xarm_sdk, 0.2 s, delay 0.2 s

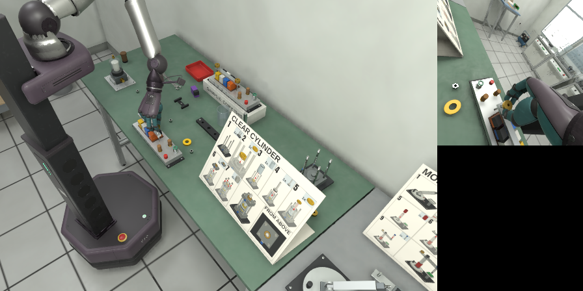R 204 -288 112, -2 0 -100, -92 -39 2, 15, tips 15 31 124, 24 62 126, 6 61 125, -10 43 56, -22 42 51. Base. Camera -353 -1029 1009, 52 40 -75, 61 -79 0
arm.set_servo_cartesian([204.1, -288.1, 112.2, 178.8, 0.4, -67.2])
arm.set_gripper_position(137)
arm.move_thumb(14.9, 31.1, 124.4)
arm.move_index(24.2, 62.1, 125.6)
arm.move_middle(5.8, 61.2, 124.6)
arm.move_ring(-10.0, 43.1, 55.8)
arm.move_little(-21.8, 41.6, 50.8)
base.move(0.0, 0.0, 0.0)

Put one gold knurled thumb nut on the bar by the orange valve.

arm.set_servo_cartesian([199.5, -291.4, 106.7, 178.3, 0.1, -65.9])
arm.set_gripper_position(5)
arm.move_thumb(16.9, 48.9, 118.5)
arm.move_index(22.1, 52.1, 122.5)
arm.move_middle(5.5, 54.3, 121.7)
arm.move_ring(-9.9, 42.7, 55.8)
arm.move_little(-21.1, 40.8, 51.6)
base.move(-0.1, -0.1, 0.0)
